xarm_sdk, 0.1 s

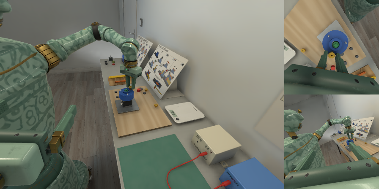R 394 -153 1156, -20 98 -7, 97 19 -13, 110. L 496 309 957, 0 0 -100, -88 48 0, 26. Camera 599 -321 1322, -5 83 -55, 100 9 5
right.set_servo_cartesian([394.1, -152.7, 1155.9, -120.8, -81.6, 41.8])
right.set_gripper_position(850)
left.set_servo_cartesian([495.7, 308.8, 957.5, 179.8, 0.1, -118.8])
left.set_gripper_position(197)

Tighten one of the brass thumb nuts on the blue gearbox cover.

right.set_servo_cartesian([394.0, -152.7, 1156.0, -121.0, -81.6, 42.0])
left.set_servo_cartesian([495.7, 309.0, 957.0, 180.0, 0.0, -91.1])
